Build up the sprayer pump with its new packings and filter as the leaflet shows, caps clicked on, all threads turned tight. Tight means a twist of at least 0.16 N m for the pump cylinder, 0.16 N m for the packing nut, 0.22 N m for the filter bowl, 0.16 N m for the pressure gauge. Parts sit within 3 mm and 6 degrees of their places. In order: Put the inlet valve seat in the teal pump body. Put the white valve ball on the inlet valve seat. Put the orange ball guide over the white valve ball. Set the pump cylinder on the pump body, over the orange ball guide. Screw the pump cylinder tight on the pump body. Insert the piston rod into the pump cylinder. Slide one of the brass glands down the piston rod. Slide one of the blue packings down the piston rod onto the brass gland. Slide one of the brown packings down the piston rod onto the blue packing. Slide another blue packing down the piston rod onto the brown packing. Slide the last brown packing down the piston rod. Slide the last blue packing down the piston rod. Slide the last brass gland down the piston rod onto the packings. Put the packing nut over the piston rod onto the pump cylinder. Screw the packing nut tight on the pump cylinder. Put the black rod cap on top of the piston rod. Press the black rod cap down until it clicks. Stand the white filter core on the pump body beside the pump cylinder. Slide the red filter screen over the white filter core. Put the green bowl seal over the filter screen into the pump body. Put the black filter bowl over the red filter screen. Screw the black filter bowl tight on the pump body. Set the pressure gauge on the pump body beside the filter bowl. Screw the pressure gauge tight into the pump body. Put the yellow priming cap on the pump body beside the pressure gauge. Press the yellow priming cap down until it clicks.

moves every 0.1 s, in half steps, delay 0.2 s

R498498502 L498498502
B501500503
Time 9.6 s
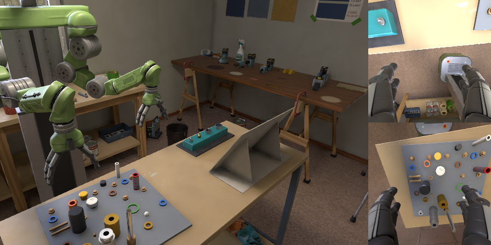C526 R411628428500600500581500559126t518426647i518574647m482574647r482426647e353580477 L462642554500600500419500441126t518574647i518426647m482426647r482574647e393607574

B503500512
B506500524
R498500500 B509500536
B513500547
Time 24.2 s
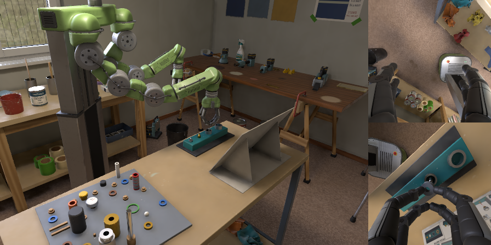C526 R539652572500600500599500510016t518484646i518515645m482505642r482494642e466607551 L495642670500600500482500402126t518574647i518426647m482426647r482574647e431607636

B520527500
B513517500
B505508500
hold
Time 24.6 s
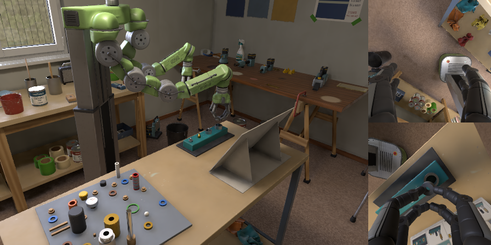C526 R553652586500600500599500510016t518484646i518515645m482505642r482494642e480607565 L509642684500600500483500402126t518574647i518426647m482426647r482574647e444607649

hold
hold
hold
hold
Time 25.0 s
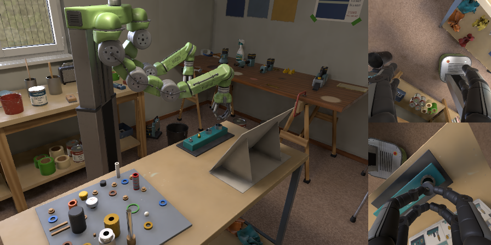C526 R554652587500600500599500510016t518484646i518515645m482505642r482494642e481607566 L510642684500600500483500402126t518574647i518426647m482426647r482574647e445607651

hold
hold
hold
hold
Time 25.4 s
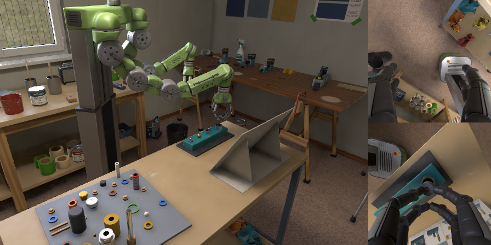C526 R554652587500600500599500510016t518484646i518515645m482505642r482494642e482607567 L510642685500600500483500402126t518574647i518426647m482426647r482574647e446607651

hold
R499508494
R501518492
R501514492
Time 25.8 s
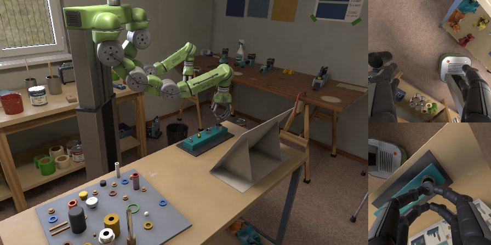C526 R554652587500600500599500510016t518484646i518515645m482505642r482494642e482607567 L510642685500600500483500402126t518574647i518426647m482426647r482574647e446607651

hold
hold
hold
hold
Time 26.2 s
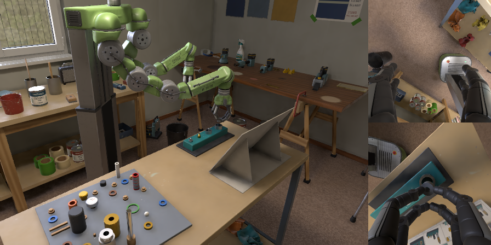C526 R555654586500600500599500510016t518484646i518515645m482505642r482494642e481608566 L510642685500600500483500402126t518574647i518426647m482426647r482574647e446607651

R497500484
R499502466
R500506448
R499508436
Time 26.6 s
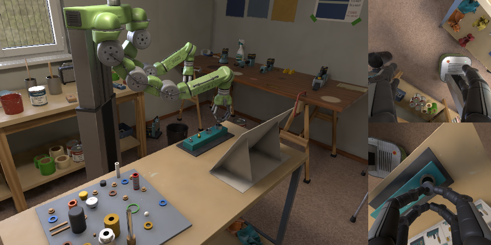C526 R554654586500600500599500510016t518484646i518515645m482505642r482494642e481608565 L510642685500600500483500402126t518574647i518426647m482426647r482574647e446607651

R498508426
R501508422
R500516424
R500526428
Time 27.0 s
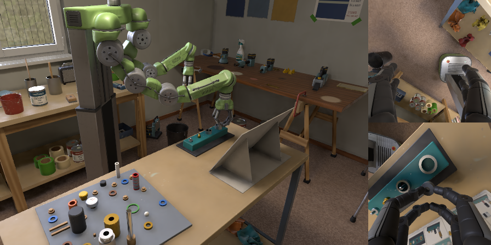C526 R555656573500600500599500510016t518484646i518515645m482505642r482494642e480610559 L510642685500600500483500402126t518574647i518426647m482426647r482574647e446607651

R499540436
R499552444
R498558458
R499556470
